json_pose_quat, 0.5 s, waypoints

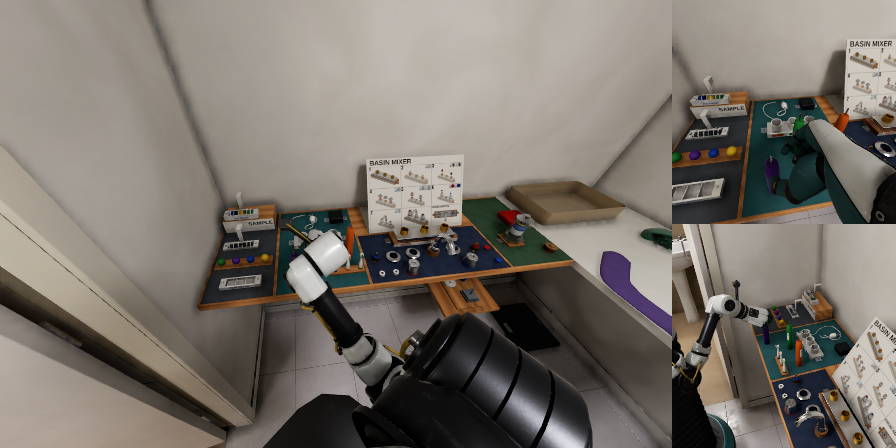R 453 -303 146, 50 28 -82, 49 -87 0, 20, tips 15 22 124, 15 72 125, 6 43 74, -10 41 66, -21 39 59. Base. Head -44 39. Camera 61 -65 636, 55 -54 -64, -69 -72 1
{"arm": {"position": [0.453, -0.303, 0.146], "rotation": [0.075, -0.924, -0.240, -0.290], "gripper": 0.020, "thumb": [0.015, 0.022, 0.124], "index": [0.015, 0.072, 0.125], "middle": [0.006, 0.043, 0.074], "ring": [-0.010, 0.041, 0.066], "little": [-0.021, 0.039, 0.059]}, "base": [0.000, 0.000, 0.000], "head": [-0.767, 0.680]}

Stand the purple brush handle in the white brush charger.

{"arm": {"position": [0.467, -0.296, 0.125], "rotation": [0.075, -0.923, -0.239, -0.291], "gripper": 0.011, "thumb": [0.015, 0.028, 0.124], "index": [0.015, 0.063, 0.126], "middle": [0.006, 0.044, 0.075], "ring": [-0.010, 0.040, 0.067], "little": [-0.021, 0.039, 0.060]}, "head": [-0.765, 0.680]}
